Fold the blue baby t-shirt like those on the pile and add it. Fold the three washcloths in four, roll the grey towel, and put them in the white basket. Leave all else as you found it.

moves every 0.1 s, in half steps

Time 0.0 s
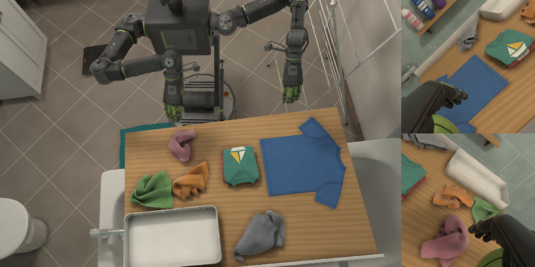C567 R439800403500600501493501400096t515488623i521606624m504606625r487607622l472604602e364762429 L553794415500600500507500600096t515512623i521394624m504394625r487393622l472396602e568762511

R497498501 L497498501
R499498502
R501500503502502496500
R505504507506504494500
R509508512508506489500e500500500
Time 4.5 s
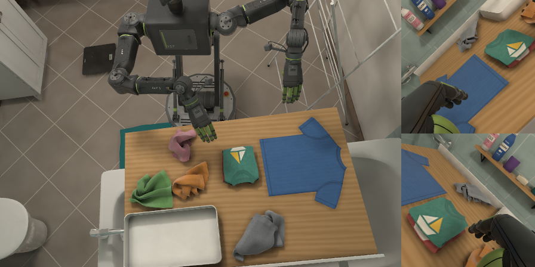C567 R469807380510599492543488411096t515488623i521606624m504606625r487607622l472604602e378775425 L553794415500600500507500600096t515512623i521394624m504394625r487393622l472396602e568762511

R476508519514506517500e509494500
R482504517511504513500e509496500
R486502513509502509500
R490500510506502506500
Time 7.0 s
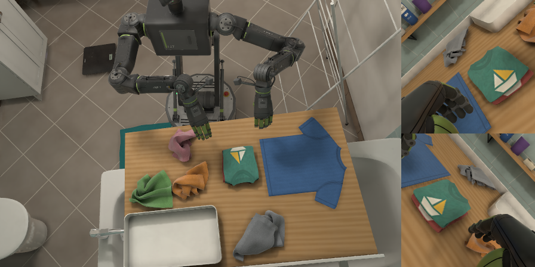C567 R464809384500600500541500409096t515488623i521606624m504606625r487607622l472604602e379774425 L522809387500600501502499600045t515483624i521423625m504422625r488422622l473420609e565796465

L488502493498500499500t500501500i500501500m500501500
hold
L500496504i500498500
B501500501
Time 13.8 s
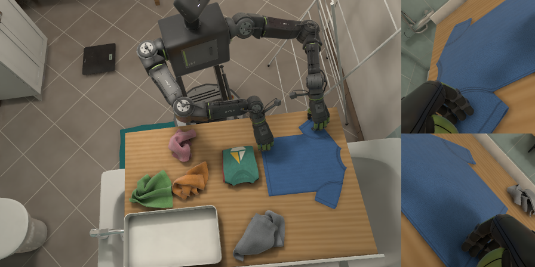C567 R533843374500600500538500407029t515525624i521569626m504569625r488570622l473572609e445790393 L589843395501600499472501596040t515481624i521426625m504426625r488425622l473423609e587804494

R497502501e504498502 L497506501
R498502499e504494502 L497508501
L496508503502500501500m499499501
R499498502
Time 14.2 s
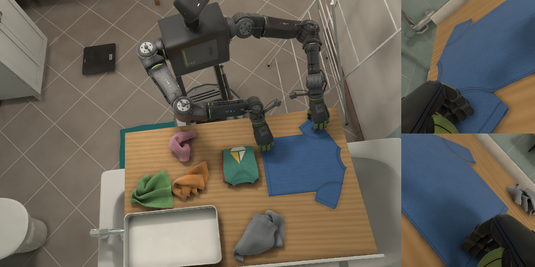C567 R532844374500600500538500407029t515525624i521569626m504569625r488570622l473572609e445789393 L589843395500600499471501596039t515481624i521427625m504426625r488425622l473423609e587804494

Li501498500m500498501
Lm500498501
hold
R497500501 L498506504i500498500
R497502501 L496504503m500497501
R497502501
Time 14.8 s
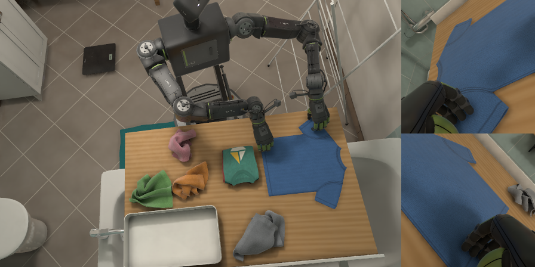C567 R532844374500600500538500407029t515525624i521569626m504569625r488570622l473572609e445789393 L589843395500600499472501596040t515481624i521425625m504426625r488425622l473423609e587804494

R499502502 L496502503t501500501i500499501
Rm500501500
R497502501i500501500
Lm500498501
hold
Rt500504500i500495500m500496500r500495500l500495500 L497504501t500493500i500506500m500504501r500505500l500505500
L498504499m500505500
R498502499i500495500m500496500r500495500l500495500 L499504497t500493499i500507499m500506499r500505500l500505500
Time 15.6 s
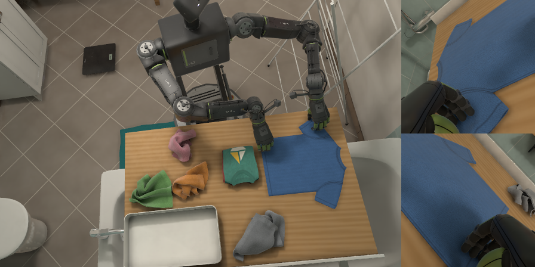C567 R533844374500600499538500407024t515527624i521566626m504566625r488566622l473569609e445789393 L589843395500600499472501596032t515476625i521429626m504428626r488429622l473427609e587804494

R499502497t500503500i500494500m500496500r500495500l500495500 L498504499t500493499i500507499m500506499r500505500l500505500
Rt500503500i500495500m500496500r500495500l500495500 L498504499i500506500m500505500r500505500l500505500
R497502501t500503500i500495500m500496500r500495500l500495500 L498502499m500504500r500505500l500505500
R498502499t500503500i500494499m500496500r500494500l500495500 L498502499t500497500i500505500m500504500r500505500l500505500
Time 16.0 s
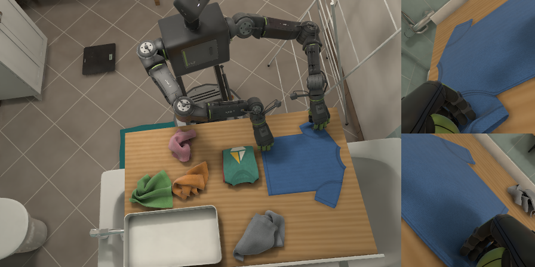C567 R533844373500600499538499407015t515531624i521560626m504561625r488560622l472563609e446789393 L589843394500600499472501596020t515469624i521435626m504434625r488435622l473433609e587805493

Rt500504500i500494499m500496500r500495500l500495500 L498502499t500497500i500506500m500504500r500505500l500505500
R500502500t500504500i500495500m500496500r500494500l500495500 L498502499t500497500i500506500m500504500r500505500l500505500
Rt500504500i500496500m500496500r500494500l500495500 L498502499t500496500i500506500m500504500r500505500l500505500
R498502499t500504500i500496500m500496500r500494500l500495500 L499502497i500506499m500504500r500505500l500505500
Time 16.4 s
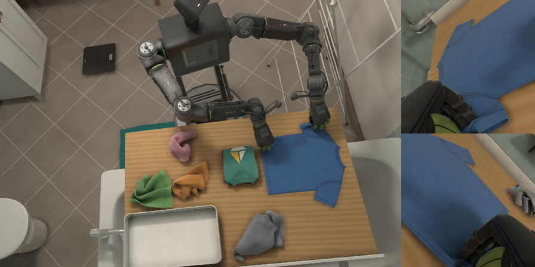C567 R533844372500600499538500407006t516535624i521554625m504556625r487553622l472556609e446789394 L589843393500600499471501596011t515466624i521441626m504439625r488441622l472439609e587805492

R498502499t499504500i500495500m500496500r500494500l500495500 L497502496t500496500i500507499m500504500r500506500l500505500
R498502499t499505500m500496501l500495500 L497502496t500496500i500506500m500504500r500506500l500505500
R498502499t499505500i500495499m500496501l501496500 L499502497t500496500m500504500r500506500l500505500
R498502499t500507500m500495500 L498502499t500495500i500505499m500504500r500506500l500505500
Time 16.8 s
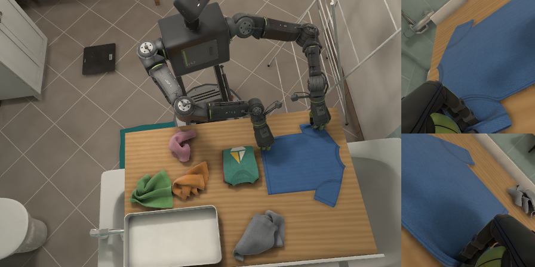C567 R533844372500600500538500407000t515536625i521551626m504552626r487547622l472550609e446789394 L589843392500600499471501596002t515463625i521448626m504444625r488448622l472446609e586806491

Rt500503499m500494500 Lt500494499i500506498m500504500r500505500l500505500
Rt501519493i499490496m500495497 Lt500495499m500505500
R497504501t503534485i498482492m501492495 Lt500498499i499501500m500505500
Rt505544476i497477488m501489493 Lm500506500
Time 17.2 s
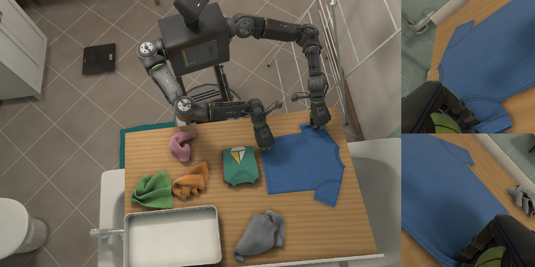C567 R534844371500600500538500407000t515536625i521549625m504550625r487547622l473549609e446789394 L589842392500600499472501596000t515464625i522448626m504448626r487453622l472450609e586806490

Lt500494498i499502499m500501499
Lt501480493i499510496m500503497
Lt504466485i498517492m501507495
Lt505458477i498523489m501511494
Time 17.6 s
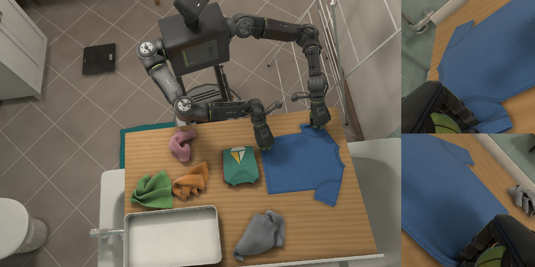C567 R534844371500600500538500407000t515538625i521549625m505550625r487547622l473549609e446789394 L589843392500600500472500596000t516462625i522448626m504449625r488453622l472451609e586806490

hold
L497502501i495522489
Lm502509495
Lt506460478i497524488
hold
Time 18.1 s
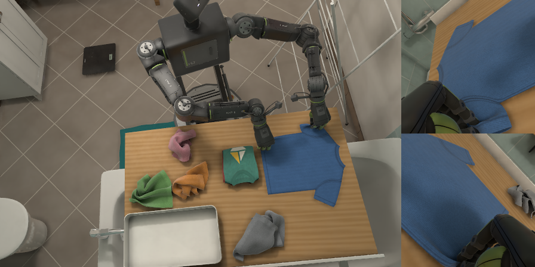C567 R534844371500600500538500407000t515538625i521549625m505550625r487547622l473549609e446789394 L589843392500600500472500596000t515460625i522448626m504450624r488453622l472451609e586806490

Lm501510495
R497500501 L498496499
R498494499501502498500 L499486497500504500500t505460478
R498488499 L498476495t505460478
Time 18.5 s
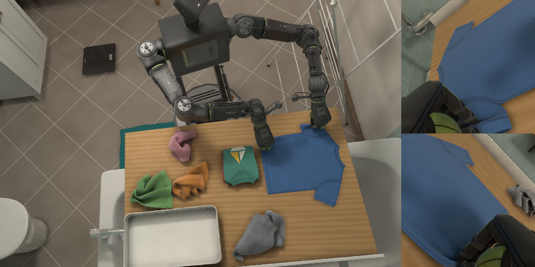C567 R534844371500600500537500407000t515538625i521549625m505550625r487547622l473549609e446789394 L590841391500600500473500596000t515460625i522448626m502452624r488453622l472451609e586806490

R496484498500504500500 L498468495500504500500
R496482500 L497468494500504500500
R497482501500502500500 L498470492500504500500
R496484498500502500500 L499472490500506500500
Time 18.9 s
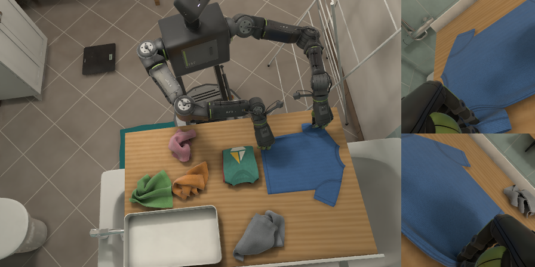C567 R534840371500600500535500406000t515539625i521549625m505550625r487547622l473549609e447788394 L590835389499600500476500597000t515459625i522447626m502452624r488453622l472451609e586805487

R497486496498504499500 L500474487
R498488495498504499500 L500476484501504498500
R498488495500504500500 L498476483501506498500
R498488495 L500476484498504499500
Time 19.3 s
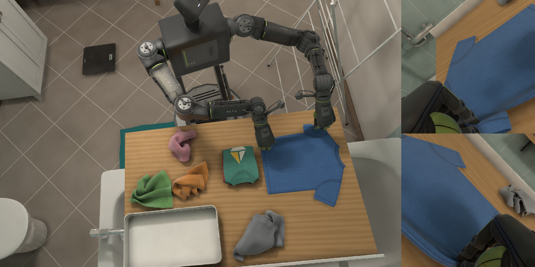C567 R534838369500600500533500405000t515539625i521549625m505550625r487547622l473549609e447787394 L590830385500600500480500598000t515459625i522447626m502452624r488453622l472451609e586805482

R497490496500502500500 L498478483498504499500
R497490496500504500500 L500478484500504500500
R498490495 L498478483500504500500
R497492496500502500500 L498482487500504500500
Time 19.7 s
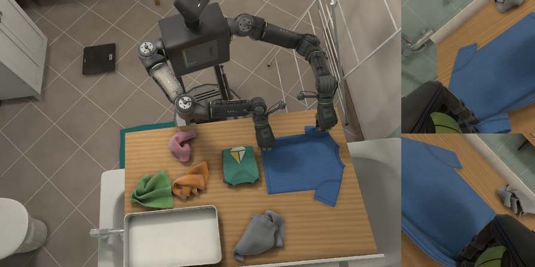C567 R534837368500600500531500405000t515539625i521549625m505550625r487547622l473549609e448786394 L590826381500600500483500599000t515459625i522447626m502452624r488453622l472451609e585805476

R498494499 L498490495
hold
hold
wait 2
L497496501
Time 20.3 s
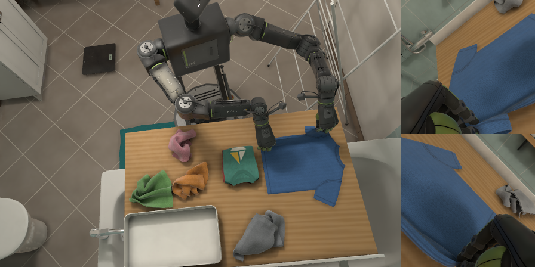C567 R534836368500600500530500405000t515539625i521549625m505550625r487547622l473549609e448785395 L590825381500600500483500599000t515459625i522447626m502452624r488453622l472451609e585805475

L496494503
hold
hold
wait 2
R497498496503502499500 L499494486503502499500
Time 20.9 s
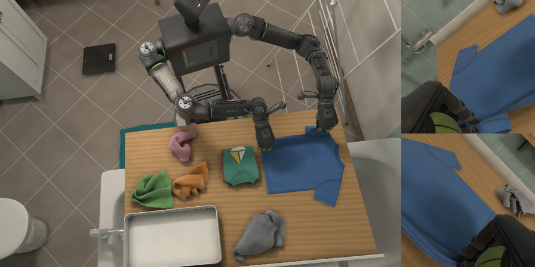C567 R534836368500600500530500405000t515539625i521549625m505550625r487547622l473549609e448785395 L590825381500600500483500599000t515459625i522447626m502452624r488453622l472451609e585805475

R498498492 L500492470506506501500
R499498490504502500500 L501492464509508500500
R499498490 L500492466509506500500
R499498490504502502500 L499494468509506500500
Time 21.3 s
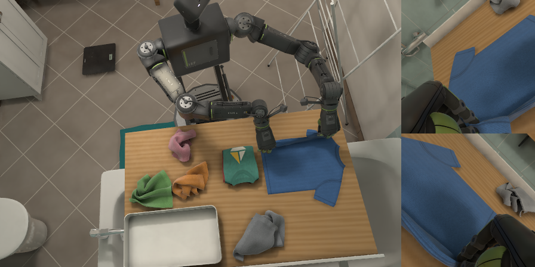C567 R534836365499600503529503404000t515539625i521549625m505550625r487547622l473549609e449786395 L591824374499600506488494599000t515459625i522447626m502452624r488453622l472451609e582804464

R499498490504502502500 L499494468509508500500
R499500490 L500500466507506499500
R499502490502502501500 L500506466505504498500
R497502489 L499510468507504499500
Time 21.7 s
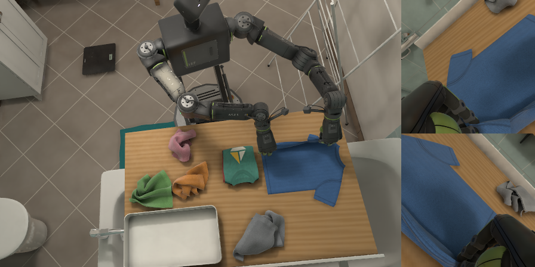C567 R534837363498600505528505404000t515539625i521549625m505550625r487547622l473549609e451786397 L592825367499599512493488599000t515459625i522447626m502452624r488453622l472451609e578801453

R497504489503502499500 L499510468507504499500
R499504490503504499500 L499514468504504500500
R499504490502504501500 L499516468504504500500
R499504493502502501500 L499520472504504500500
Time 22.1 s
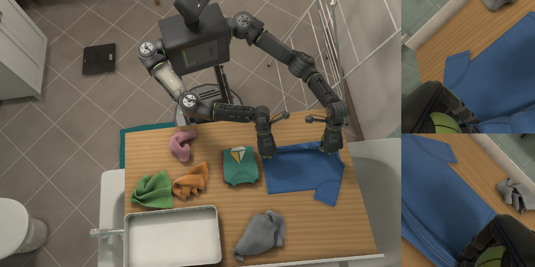C567 R535838360498600507525507404000t515539625i521549625m505550625r487547622l473549609e453786398 L592828359499598517496483598000t515459625i522447626m502452624r488453622l472451609e572797443

R498506492503502499500 L500522475503504499500
R498508492 L499526477501504498500
R497508494502502501500 L497528476501506498500
R497508494 L499528477
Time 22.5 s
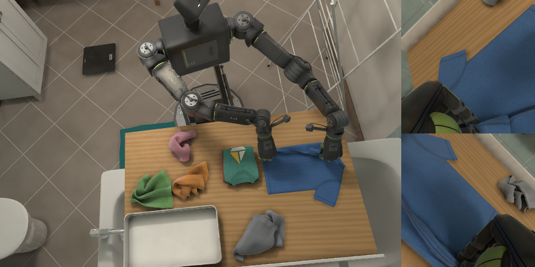C567 R535841358498600509524509403000t515539625i521549625m505550625r487547622l473549609e455787399 L593835353500598519500481598000t515459625i522447626m502452624r488453622l472451609e566794436

R497506494 L499526481501504498500
R497504496 L497514489
R497500501500502500500
hold
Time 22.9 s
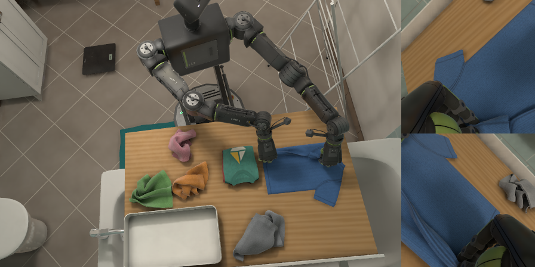C567 R535842357497600509523510403000t515539625i521549625m505550625r487547622l473549609e456788400 L593839350500598520501480598000t515459625i522447626m502452624r488453622l472451609e560791430

L497498505
hold
hold
L494496506
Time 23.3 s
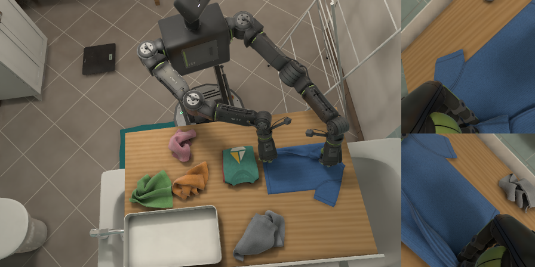C567 R535842357497600509523510403000t515539625i521549625m505550625r487547622l473549609e456788400 L593839350500598520501480598000t515459625i522447626m502452624r488453622l472451609e560791431

R495496502 L492496507
hold
hold
hold
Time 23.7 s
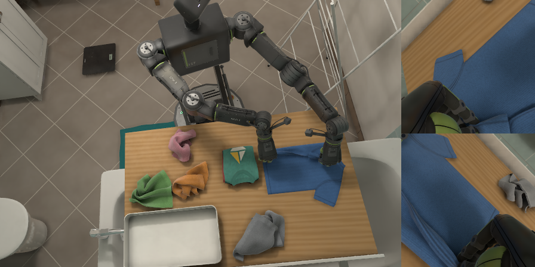C567 R535842357498600509523510403000t515539625i521549625m505550625r487547622l473549609e456788400 L593839350501598520501480598000t515459625i522447626m502452624r488453622l472451609e561792432

R496498498498498499500t505537481i497480490m500491495r500502500l499502500 L496496503497500501500t504465481i497521490m503506496r500498500l500498500
R497500496t503518492i499496497m499502498r499511501l499507501 Lt502486493i498505497m502495500r499490501l498490501
R497500496496500498500t501494499i500513501m499511499r500515500l499516501 L498498504496500500500t500512499i499486500m500480501r499479501l499479501
R497498496496500498500t500485500i499518501m500517501r500516500l501516500 L497498501496500500500t499522500i499485499m500476501r499477500l500478500
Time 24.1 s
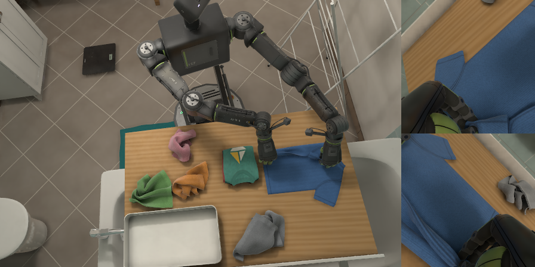C567 R535842356498600507524508403003t515539623i521556626m504557624r487559622l472560610e455788400 L593839350500598517501483598007t516462623i521441626m503439625r487438623l470436611e563794433

R497498496496498498500t501481501i499519500m500516501l501513499 L497496501496500500500t499527501i500479498m500479500r501483499
R497498496496498500500t500488500i500510499r500509499l501507499 L496494500496500500500t499515501i500487499m501490500r501491499l501492499
R497498494496500500500t500496500i500503499m500503500l500505500 L496496503496500500500t500505500i500494500m500498500l501496499
R498498495496500498500l500503500 L496498503496500500500t500499500
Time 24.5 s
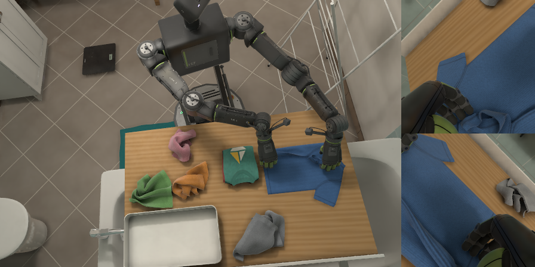C567 R535842354498600505525505403031t515524624i521570625m504570626r487569621l473570609e455788400 L593839350500599515501485599043t515482624i521425625m504424625r487426622l472424609e564795434

R497498496496498498500r500501500 L496498503496500500500i500501500m500501500
R496498495496498498500t500501500 L496496500496500500500i500501500
R497498489494498499500 L496494498493498501500
R499498486494496499500 L496494498493496501500
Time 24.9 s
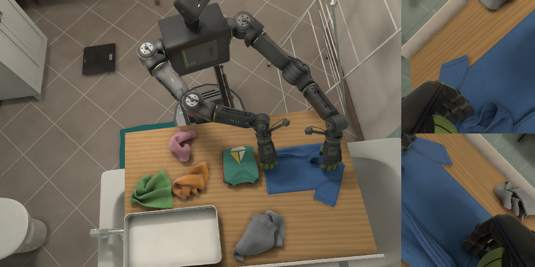C567 R535842352499600501526501404031t515524624i521570625m504569626r487570621l473572609e455789400 L593838349500600510500490600040t515481624i521426625m504425625r487425622l472423609e565797436

R500496487494494499500 L498494499493496501500
R499496486493494496500 L498492499491498500500
R498498483493496496500 L496494498492498498500
R498498483492496498500 L497494496494496499500
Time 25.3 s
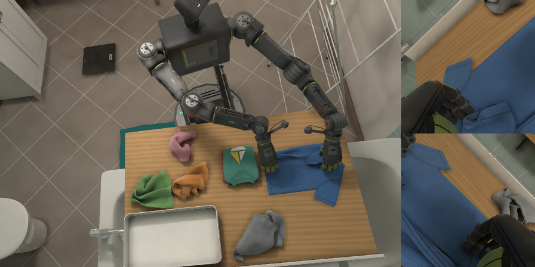C567 R536842348501600496530496405031t515524624i521570625m504569626r487570621l473572609e454789399 L593838347500600504498496600040t515481624i521426625m504425625r487425622l472423609e567800438

R500498487492494498500 L497492496493496501500
R498494487493494496500 L498492499491496500500
R498478492496496498500e500486500 L496480503
R498462499498496499500 L495466504498496499500
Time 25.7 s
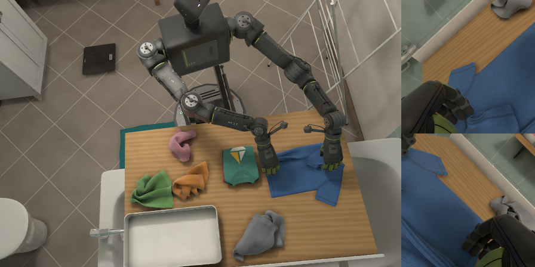C567 R537839345503600492534492406030t515524624i521570625m504569626r487570621l473572609e454788399 L593835347500600500496500600040t515481624i521426625m504425625r487425622l472423609e568801440

R498454504498496499500 L494460506500496500500
R496456503500496500500 L494462506500496500500
R495456502500496500500 L494460506500496500500
R496458503500496500500 L495462504500496500500
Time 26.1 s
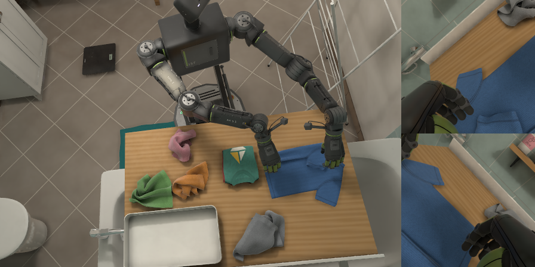C567 R536830345503600492537492407030t515524624i521570625m504569626r487570621l473572609e452784397 L592827348500600500492500600040t515481624i521426625m504425625r487425622l472423609e569799441

R496472503 L495476504
hold
hold
L497498501
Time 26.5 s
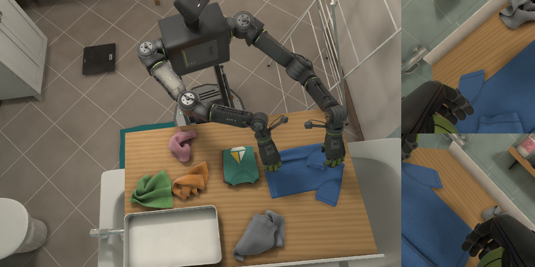C567 R536828345503600492537492408030t515524624i521570625m504569626r487570621l473572609e452782397 L592825348500600500491500600040t515481624i521426625m504425625r487425622l472423609e569798441

hold
hold
L496496503 B507503497
B518509493
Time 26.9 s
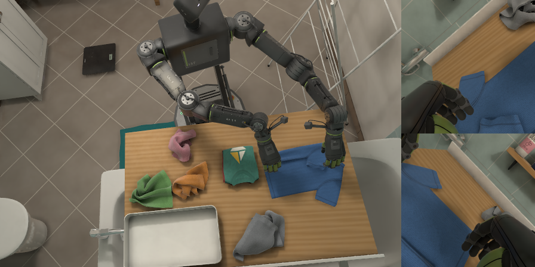C567 R536827344503600492537491407030t515524624i521570625m504569626r487570621l473572609e452782396 L592824346500600499492501600040t515481624i521426625m504425625r487425622l472423609e570798440

B531515488
B540519485
B544520483
B543520483
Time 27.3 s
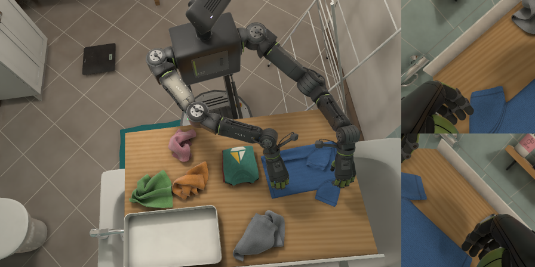C567 R544829324502600492532492406030t515524624i521570625m504569626r487570621l473572609e461782384 L599826324500600500497500600040t515481624i521426625m504425625r487425622l472423609e579797421

B538518485
B530514488
B518509493
hold
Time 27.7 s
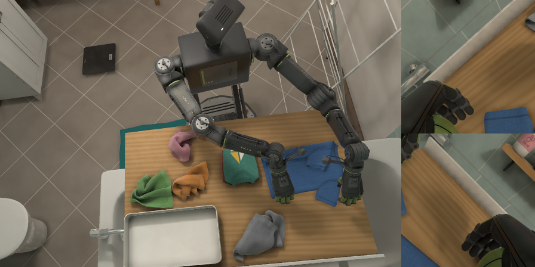C567 R547829312502600492529492405030t515524624i521570625m504569626r487570621l473572609e465782371 L602826310500600500500500600040t515481624i521426625m504425625r487425622l472423609e587798406

hold
hold
hold
hold
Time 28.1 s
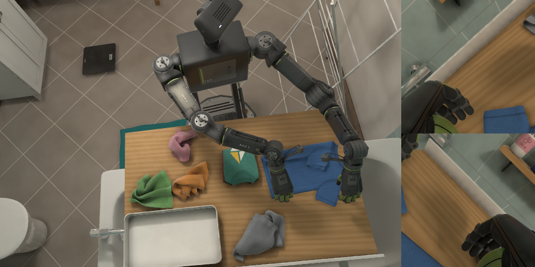C567 R546828313502600492530491405030t515524624i521570625m504569626r487570621l473572609e466782372 L602825312500600500500500600040t515481624i521426625m504425625r487425622l472423609e587798406

hold
hold
hold
hold
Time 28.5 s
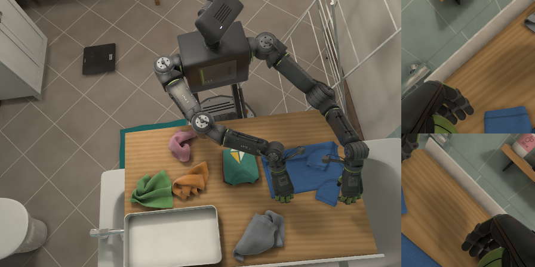C567 R546828313502600492530492405030t515524624i521570625m504569626r487570621l473572609e466782372 L602825311500600500500500600040t515481624i521426625m504425625r487425622l472423609e587798406

hold
R491510504502498501500 L491512500500502500500
R485522508504496500500 L486524497500504500500
R480526507506494501500 L483530498500504500500
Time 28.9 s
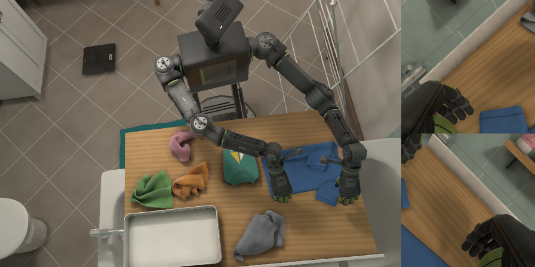C567 R544832314502600494531494405030t515524624i521570625m504569626r487570621l473572609e464784371 L600829310500600500502500600040t515481624i521426625m504425625r487425622l472423609e586799406

R480526507505494503500 L483528498500504500500
R482524508504494502500 L484528500500504500500
R481526510504494500500 L485526499500504500500
R482526508506494501500 L485528499500504500500
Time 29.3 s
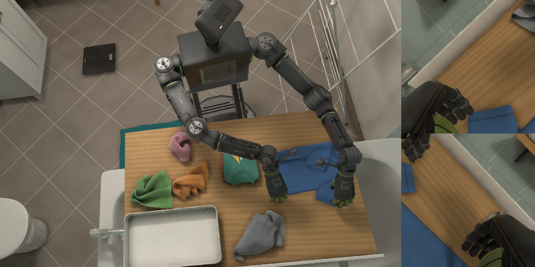C567 R541838315501600498536498407030t515524624i521570625m504569626r487570621l473572609e459787368 L597836310500600500505500600040t515481624i521426625m504425625r487425622l472423609e585802406

R483524507505494503500 L485528499500504500500
R488518505 L489520499
R494512503 L495512502
R498508504 L498508504
